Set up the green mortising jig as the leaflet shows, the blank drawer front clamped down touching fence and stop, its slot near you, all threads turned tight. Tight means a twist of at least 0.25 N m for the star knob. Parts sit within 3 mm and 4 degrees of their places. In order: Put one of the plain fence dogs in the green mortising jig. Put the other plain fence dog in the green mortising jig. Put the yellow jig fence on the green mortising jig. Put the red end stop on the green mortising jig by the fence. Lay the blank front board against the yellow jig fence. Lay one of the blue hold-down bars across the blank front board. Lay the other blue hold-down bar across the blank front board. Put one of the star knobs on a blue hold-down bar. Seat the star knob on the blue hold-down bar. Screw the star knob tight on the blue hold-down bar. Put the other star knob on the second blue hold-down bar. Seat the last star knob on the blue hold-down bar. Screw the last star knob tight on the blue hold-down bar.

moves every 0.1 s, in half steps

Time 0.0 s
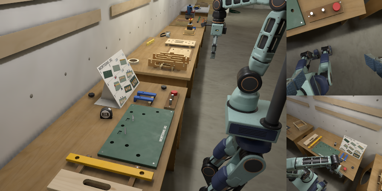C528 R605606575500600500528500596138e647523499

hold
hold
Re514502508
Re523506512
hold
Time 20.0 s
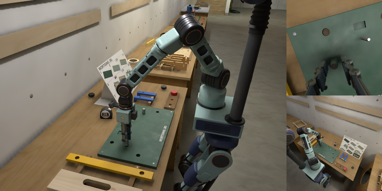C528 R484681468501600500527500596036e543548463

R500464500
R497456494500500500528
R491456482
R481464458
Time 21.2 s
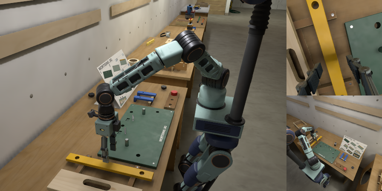C528 R467671431501600501527499596064e543559450

R490532481
R497524494
hold
hold
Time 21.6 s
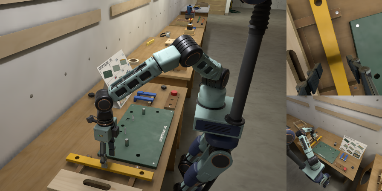C528 R467675429501600500527500596064e540563449

hold
hold
R499510502499500502500e502506492
R498522504e498510492
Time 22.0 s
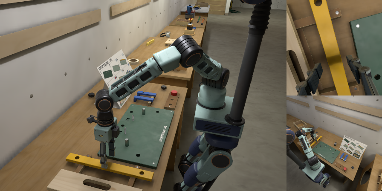C528 R467677429500600500527500596064e541563448

R499532502
R499534502
R500528500
R500520500
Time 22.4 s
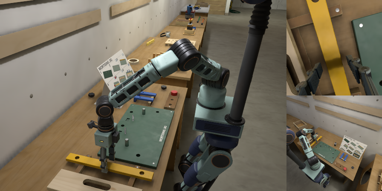C528 R466682430500600500527500596064e539566447

R500512500
hold
hold
R500500500500500500460
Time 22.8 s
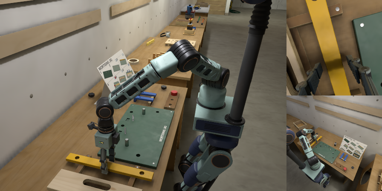C528 R466684430500600500527500596064e539567447

R500500500500500500460
R500500500500500500460
R500500500500500500460
R500500500500500500460
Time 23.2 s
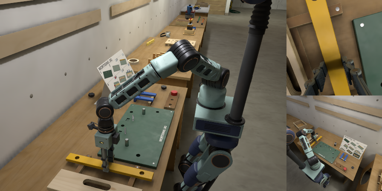C528 R466684429500600500527500596039e539567447

hold
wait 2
R500492500
R499482502
R502460505500502500500
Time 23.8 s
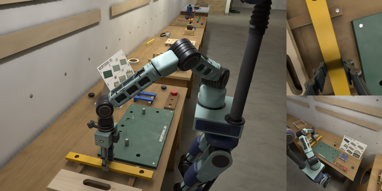C528 R466682430500600500527500596039e539566447

R504440509500506500500
R510430524500514500500
R516434542500524500500
R521454554501532498500
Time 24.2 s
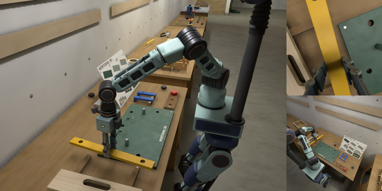C528 R468669435499600499537501593039e544557451

R523474560501536498500e524470510
R523492560501536498500e520478509
R524498561500536500500e517480511
R524502562500538500500
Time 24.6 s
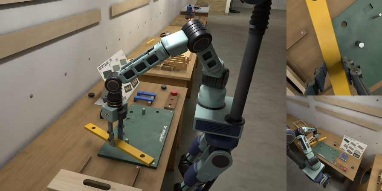C528 R474666450499600499564501577039e549551454

R522502561501536498500
R524502562501536498500
R523502560500536500500
R524502561502538501500
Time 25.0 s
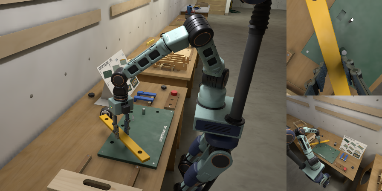C528 R479667463499600499583501556039e551547457

R524502561503536499500
R524502562501536498500
R522502561500536500500
R524502562500536500500e502494505
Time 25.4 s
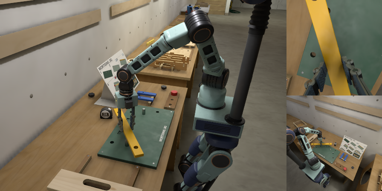C528 R484667477499600499595501531039e552544460

R524502562501538498500e500496504
R524504561501538498500e497496510
R524504562501536498500e496496512
R524504562502536501500
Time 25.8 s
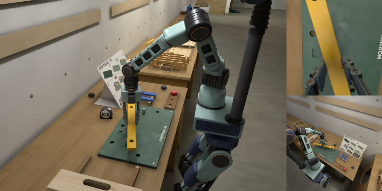C528 R488668489500600499600500506039e551543463

R523506560502536501500
R524508558501534498500
R519512553501532498500
R513516539500524500500
